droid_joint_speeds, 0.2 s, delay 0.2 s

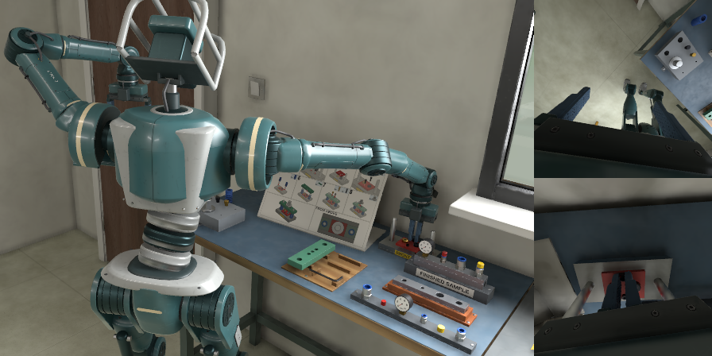R joints 84 64 -126 37 -57 65 166, 416 -670 850, 0 0 -100, -34 -94 0, 9. L joints -16 133 31 116 131 -80 40, 365 268 1161, 0 0 -100, 0 -100 0, 110. Torso joints 426. Base. Camera -1137 -439 1597, 92 16 -36, 18 -98 5

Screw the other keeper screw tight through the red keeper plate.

[0.00, 0.00, 0.00, 0.00, 0.00, 0.00, 0.00, 0.86, 0.00, 0.00, 0.00, 0.00, 0.00, 0.00, 0.00, 0.00, 0.000, 0.000, 0.000, 0.00]
